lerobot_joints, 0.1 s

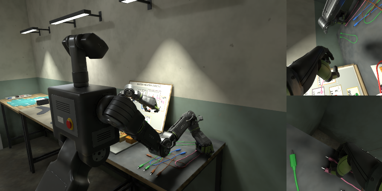R joints 42 0 -2 64 -34 -107 88, 563 -302 0, 1 6 -100, -11 -99 -6, 13, tips 18 27 106, 17 68 109, 7 43 74, -10 41 67, -21 39 60. L joints 47 17 -38 113 30 -84 -31, 538 45 193, 61 20 -77, -33 95 -1, 12, tips 17 -28 107, 17 -66 108, 6 -43 74, -10 -40 67, -22 -39 59. Torso joints 406. Base. Camera -388 -733 564, 72 66 -21, 67 -74 -4
{"right_j1.pos": 42.1, "right_j2.pos": -0.2, "right_j3.pos": -2.0, "right_j4.pos": 63.6, "right_j5.pos": -33.9, "right_j6.pos": -107.2, "right_j7.pos": 88.1, "right_grip.pos": 14, "right_thumb_x.pos": 18.0, "right_thumb_y.pos": 27.2, "right_thumb_z.pos": 106.4, "right_index_x.pos": 16.9, "right_index_y.pos": 67.7, "right_index_z.pos": 109.3, "right_middle_x.pos": 6.6, "right_middle_y.pos": 43.3, "right_middle_z.pos": 74.0, "right_ring_x.pos": -9.7, "right_ring_y.pos": 40.5, "right_ring_z.pos": 66.5, "right_little_x.pos": -20.9, "right_little_y.pos": 38.7, "right_little_z.pos": 59.8, "left_j1.pos": 46.9, "left_j2.pos": 17.1, "left_j3.pos": -38.3, "left_j4.pos": 112.9, "left_j5.pos": 30.3, "left_j6.pos": -84.4, "left_j7.pos": -30.8, "left_grip.pos": 12, "left_thumb_x.pos": 17.2, "left_thumb_y.pos": -28.1, "left_thumb_z.pos": 106.7, "left_index_x.pos": 17.4, "left_index_y.pos": -66.5, "left_index_z.pos": 107.7, "left_middle_x.pos": 6.1, "left_middle_y.pos": -43.5, "left_middle_z.pos": 73.9, "left_ring_x.pos": -10.0, "left_ring_y.pos": -39.8, "left_ring_z.pos": 66.6, "left_little_x.pos": -21.5, "left_little_y.pos": -38.8, "left_little_z.pos": 59.5, "t1.pos": 405.9, "forward.pos": 0.0, "left.pos": 0.0, "turn_left.pos": 0.0}

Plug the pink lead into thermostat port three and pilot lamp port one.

{"right_j1.pos": 42.3, "right_j2.pos": -0.2, "right_j3.pos": -2.6, "right_j4.pos": 62.5, "right_j5.pos": -34.6, "right_j6.pos": -107.2, "right_j7.pos": 88.3, "right_grip.pos": 13, "right_thumb_x.pos": 17.0, "right_thumb_y.pos": 28.2, "right_thumb_z.pos": 106.4, "right_index_x.pos": 16.9, "right_index_y.pos": 66.7, "right_index_z.pos": 108.3, "right_middle_x.pos": 6.6, "right_middle_y.pos": 43.7, "right_middle_z.pos": 73.5, "right_ring_x.pos": -9.7, "right_ring_y.pos": 40.6, "right_ring_z.pos": 65.9, "right_little_x.pos": -20.7, "right_little_y.pos": 38.6, "right_little_z.pos": 59.8, "left_j1.pos": 46.9, "left_j2.pos": 17.1, "left_j3.pos": -38.3, "left_j4.pos": 112.8, "left_j5.pos": 30.3, "left_j6.pos": -84.3, "left_j7.pos": -30.9, "left_grip.pos": 13, "left_thumb_x.pos": 17.9, "left_thumb_y.pos": -27.2, "left_thumb_z.pos": 106.5, "left_index_x.pos": 17.6, "left_index_y.pos": -66.6, "left_index_z.pos": 107.8, "left_middle_x.pos": 6.0, "left_middle_y.pos": -43.6, "left_middle_z.pos": 74.1, "left_ring_x.pos": -10.0, "left_ring_y.pos": -39.9, "left_ring_z.pos": 66.4, "left_little_x.pos": -21.3, "left_little_y.pos": -38.7, "left_little_z.pos": 59.5, "t1.pos": 405.8, "forward.pos": 0.0, "left.pos": 0.0, "turn_left.pos": 0.0}
